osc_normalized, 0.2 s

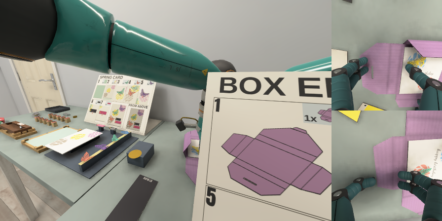R 515 -311 5, 5 17 -98, 28 94 18, 43, tips 0 -30 130, 12 29 131, -12 30 131. L 445 -142 23, 5 0 -100, 96 -29 5, 83, tips 0 50 145, 12 -49 146, -12 -49 147. Base. Camera 199 -9 261, 95 -9 -30, -10 -100 0

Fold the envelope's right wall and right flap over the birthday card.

[-0.001, 0.000, -0.021, 0.002, -0.004, -0.002, 0.32, 0.000, 0.000, 0.000, 0.000, 0.000, 0.000, 0.000, 0.000, 0.000, 0.000, 0.000, 0.000, 0.000, 0.000, 0.000, -0.30, 0.000, 0.000, 0.000, 0.000, 0.000, 0.000, 0.000, 0.000, 0.000, 0.000, 0.000, 0.000]
